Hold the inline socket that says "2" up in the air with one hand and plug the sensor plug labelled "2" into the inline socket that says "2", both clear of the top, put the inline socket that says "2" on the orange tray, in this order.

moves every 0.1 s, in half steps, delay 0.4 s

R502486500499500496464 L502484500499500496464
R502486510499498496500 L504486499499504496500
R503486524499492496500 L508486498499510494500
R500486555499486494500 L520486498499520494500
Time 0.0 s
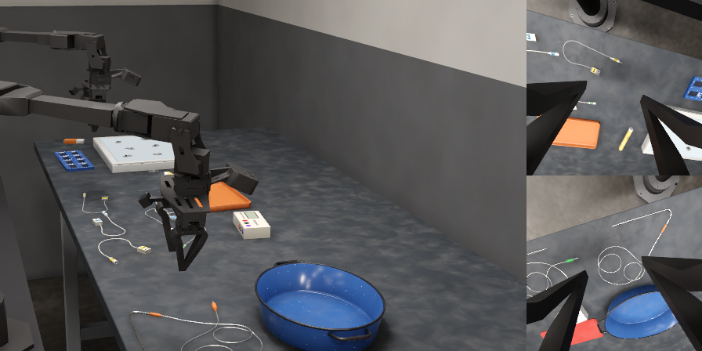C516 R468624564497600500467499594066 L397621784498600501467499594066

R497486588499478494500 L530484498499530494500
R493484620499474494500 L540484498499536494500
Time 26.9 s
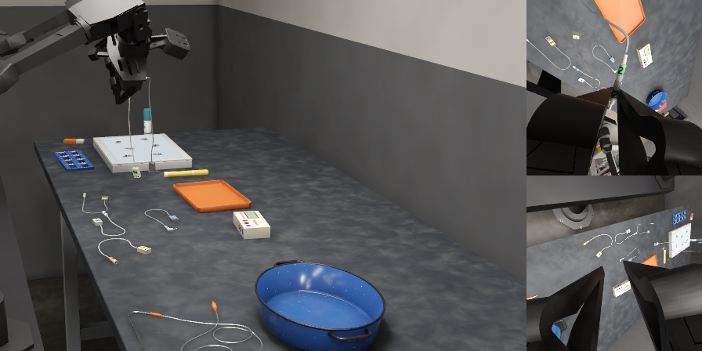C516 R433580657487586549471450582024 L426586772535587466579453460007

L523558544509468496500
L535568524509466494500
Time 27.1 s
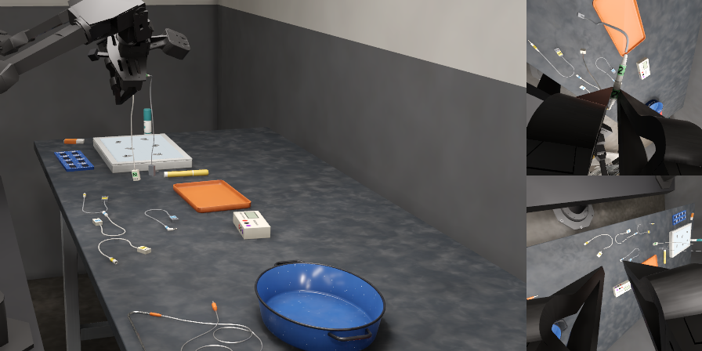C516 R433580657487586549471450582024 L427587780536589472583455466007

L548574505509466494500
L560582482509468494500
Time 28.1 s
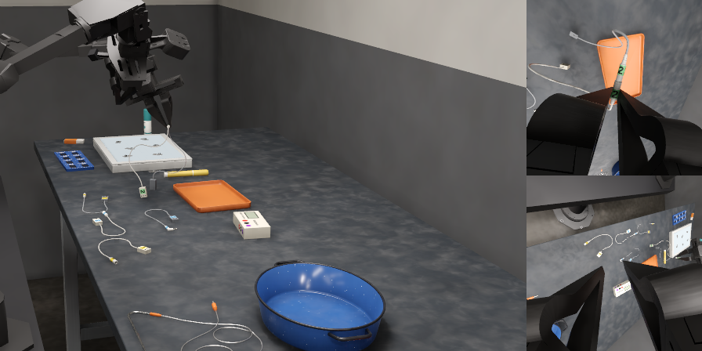C516 R433580656487586549471450582024 L446625786540592501592460502007

L568552473
L551530478
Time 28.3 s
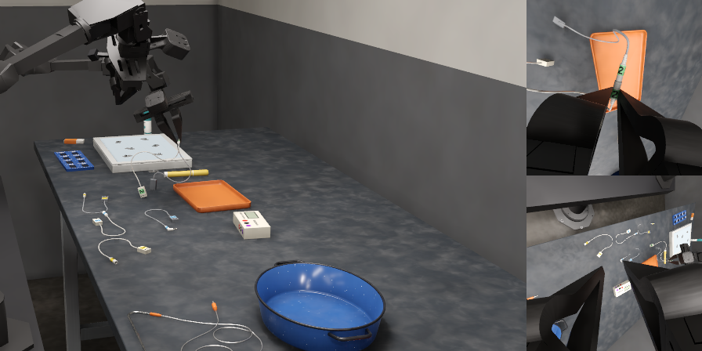C516 R433580656487586549471450582024 L453634783540592505591460505007

L535512483
L522494488
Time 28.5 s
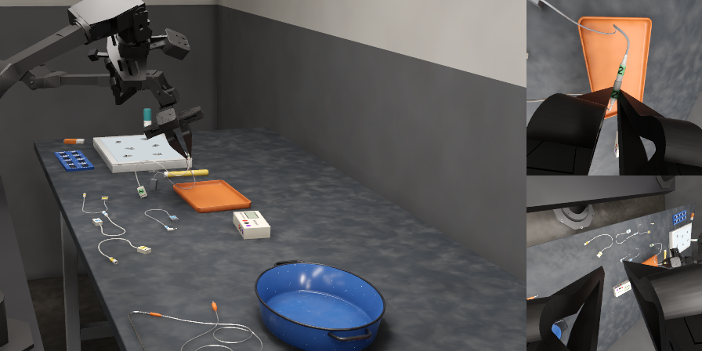C516 R433580656487586549471450582024 L459643781540591506591459505007

hold
hold
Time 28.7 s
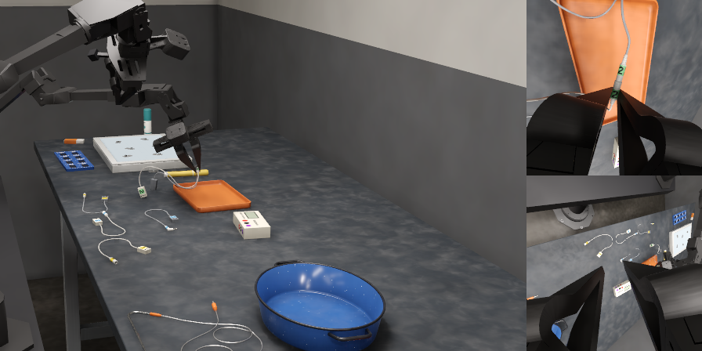C516 R433580656487586549471450582024 L464649779541591506591459506007

L509468492
hold
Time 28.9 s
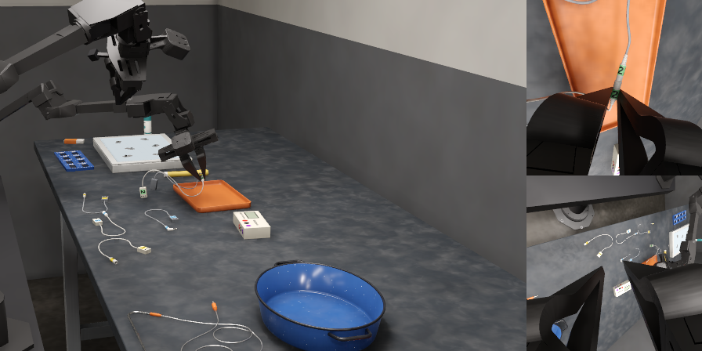C516 R433580656487587549471450582024 L466653778540591506591460506007

hold
hold
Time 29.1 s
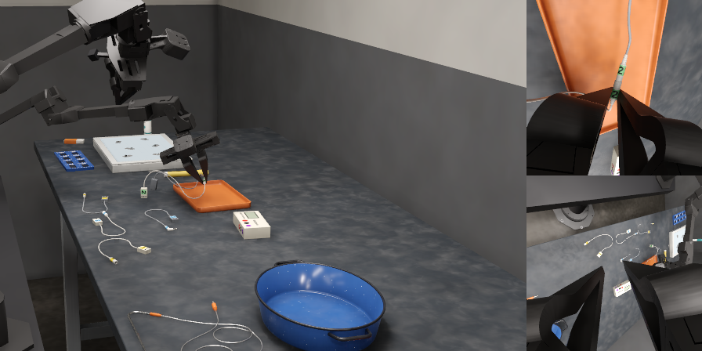C516 R433580656487587549471450582024 L467653778540591506591459506007

L508476488
L509484486
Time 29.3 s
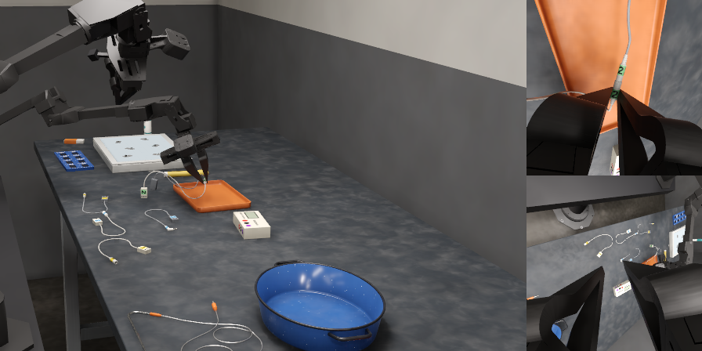C516 R433580656487587549471450582024 L467653778541591506591459506007

L512502477
L513514471
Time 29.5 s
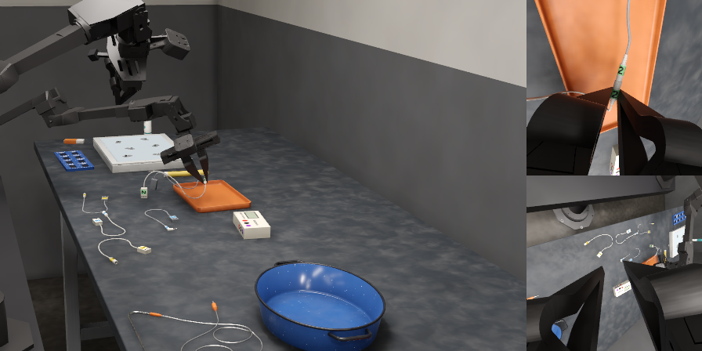C516 R433580656487587549471450582024 L467653778540591507591459506007

L514518469497502493500
L514510469496502491500
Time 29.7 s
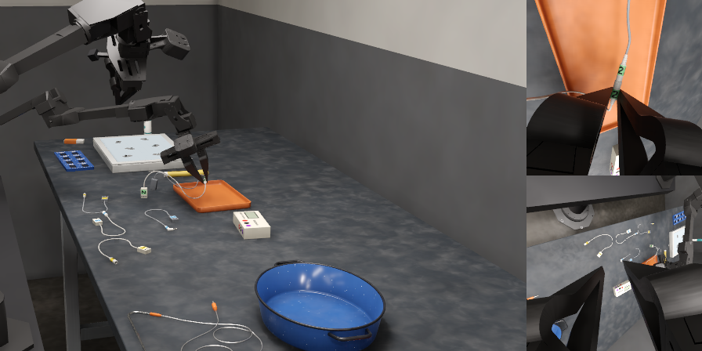C516 R433580656487587549471450582024 L467653778541591507591459506007

L513498475
L509496482
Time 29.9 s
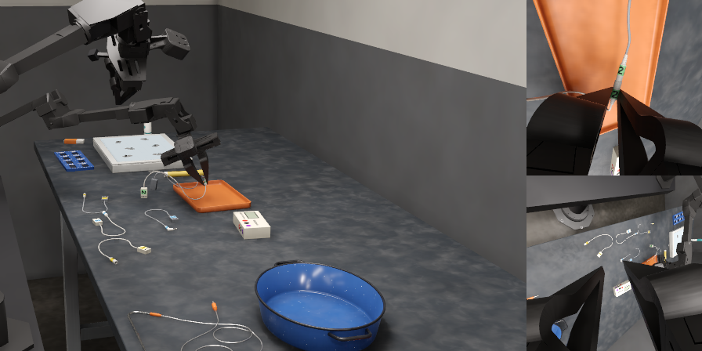C516 R433580656487587548471450582024 L468656777540591507591459506007

hold
hold
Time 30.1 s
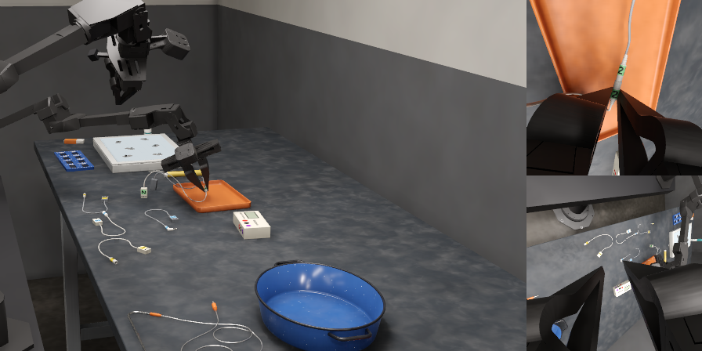C516 R433580656487587548471450582024 L468659775541591506591459506007

hold
hold
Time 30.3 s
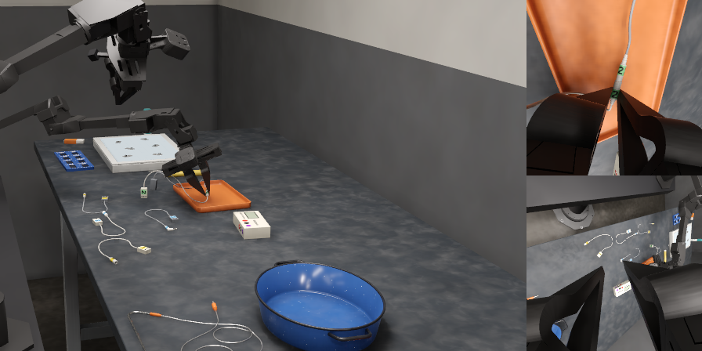C516 R433580656487587548471450582024 L469660773542591505590458506007

hold
L505470493498500492500
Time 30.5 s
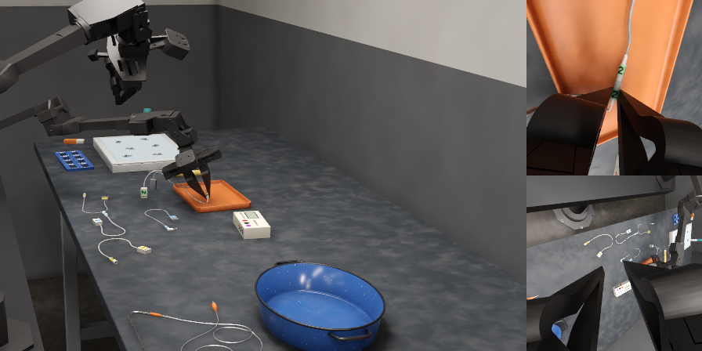C516 R433580656487587548471450582024 L469661773542590505590457506007

L507460493498500490500
L509450492
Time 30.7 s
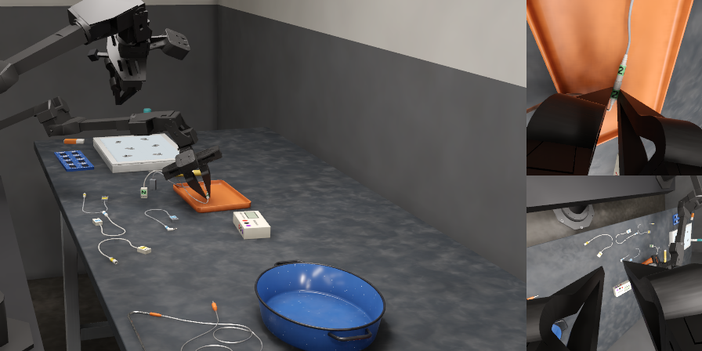C516 R433580656487587548471450582024 L469661773542590505590457506007

L507448493498500490510
L506452491498500492508
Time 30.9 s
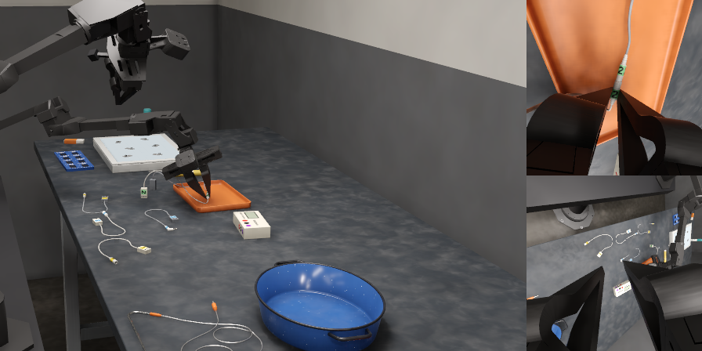C516 R433580656487587548471450582024 L469662773542591505590458506007

L506460491
hold
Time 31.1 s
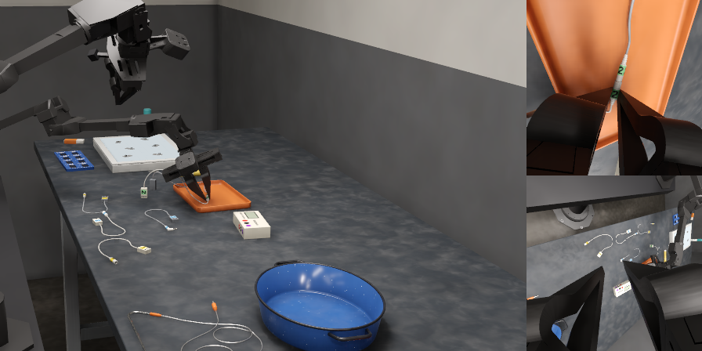C516 R433580656487587548471450582024 L469663773542590505590457506007

L508462490
L504450491
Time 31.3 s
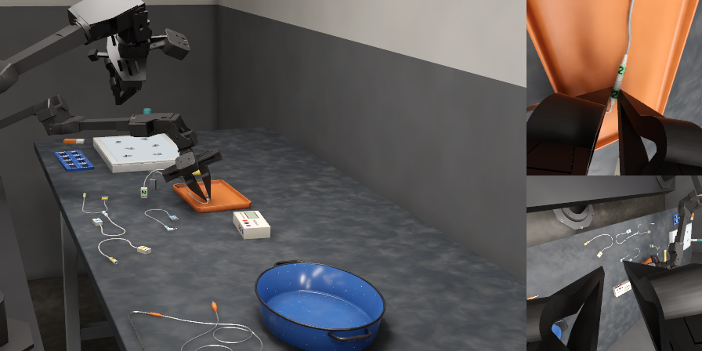C516 R433580656487587548471450582024 L469662773543590505590457506016

L502436491497502493515
L494420491
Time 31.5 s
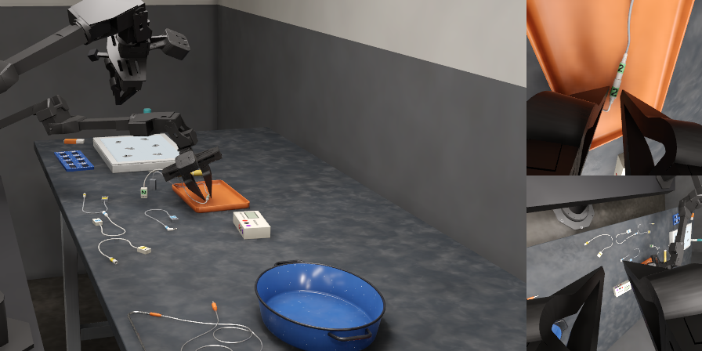C516 R433580656487587548471450582024 L469661773543590505590457506015

L488398492498502490500
L476370492
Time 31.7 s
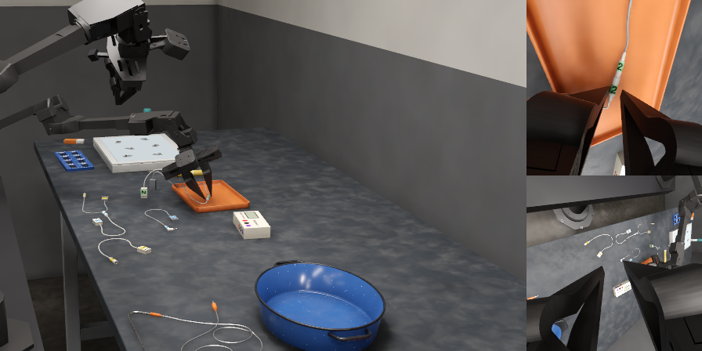C516 R433580656487587548471450582024 L469661772543590505590457506015

L464358493
L442360497
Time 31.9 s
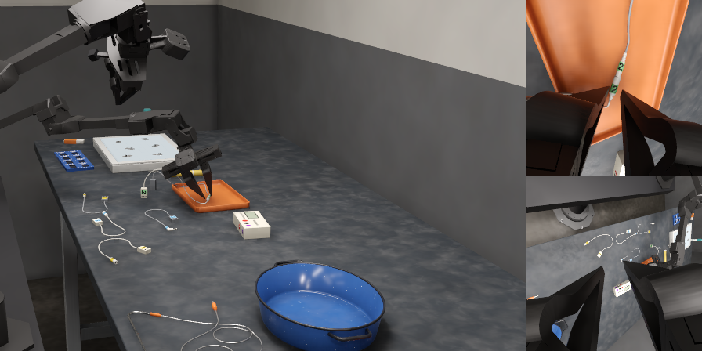C516 R433580656487587548471450582024 L469661772542591505591458506029

L421366503
L408374510
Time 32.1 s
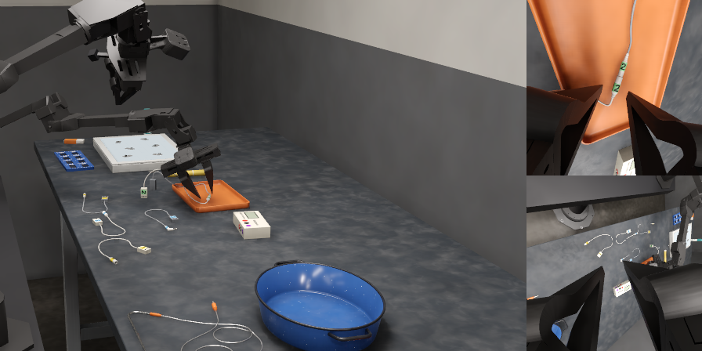C516 R433580656487587548471450582024 L467657773541591505591459506030

L405386512
L420408509
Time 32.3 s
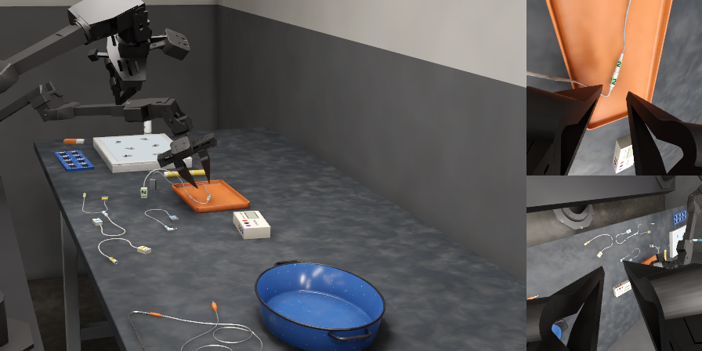C516 R433580656487587548471450582024 L464650772542591506591458506030

L442428507
L468442502
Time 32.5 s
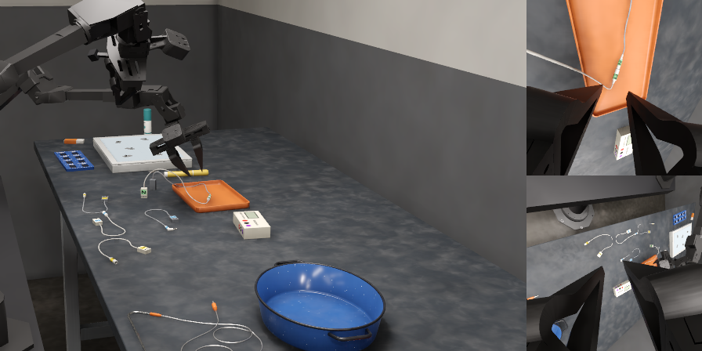C516 R433580656487587548471450582024 L457643773542591505590458506030

hold
hold
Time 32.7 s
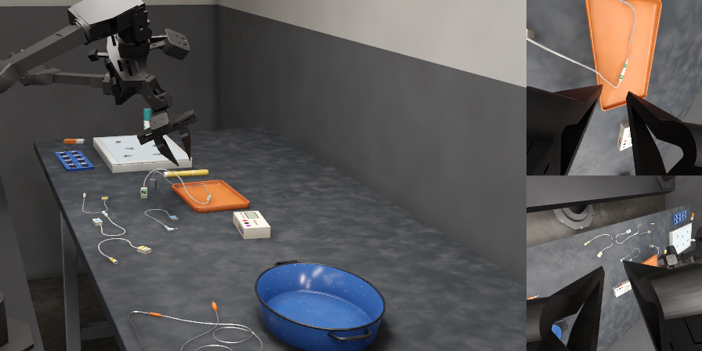C516 R433580656487587548471450582024 L450637774543590505590457506030

hold
hold
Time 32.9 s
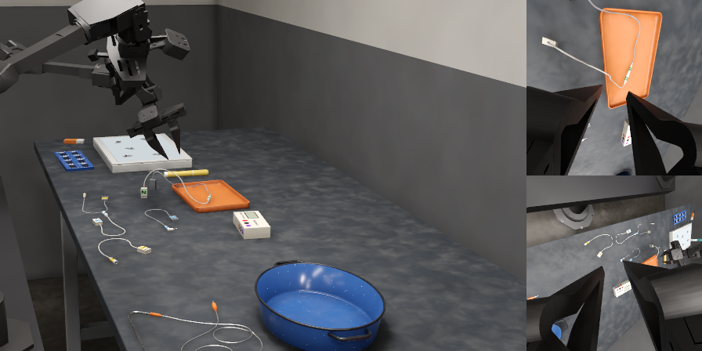C516 R433580656487587548471450582024 L446635775543590505590457506030

hold
hold
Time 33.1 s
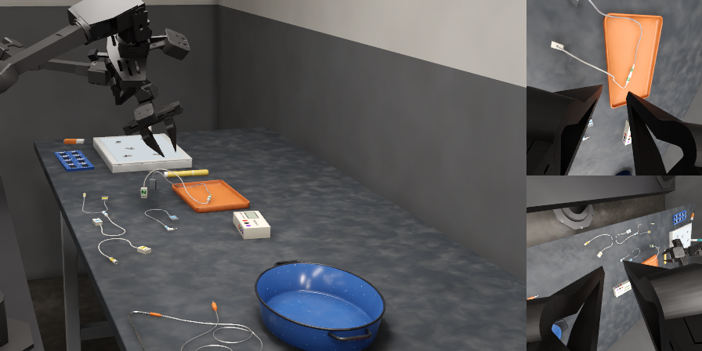C516 R433580656487587548471450582024 L444634775542590505590457506030

hold
hold
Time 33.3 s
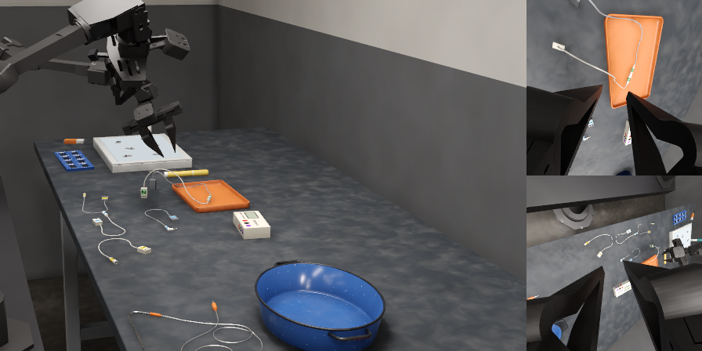C516 R433580656487587548471450582024 L444634775542591505590458506030

hold
hold
